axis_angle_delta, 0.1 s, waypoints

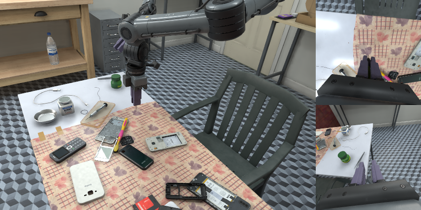R 454 -265 120, 77 29 -58, 35 -94 0, 22. L 511 148 65, 0 0 -100, -3 100 0, 10. Base. Camera 782 882 579, -37 -74 -56, -91 41 5

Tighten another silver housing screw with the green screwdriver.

right position: 0.0 0.0 0.0; rotation: 0.19 -0.50 0.85 0.1
left position: -2.0 3.1 -0.1; rotation: 0.04 0.36 0.93 0.5; gripper: 0.0
base: 0.0 0.0 0.0
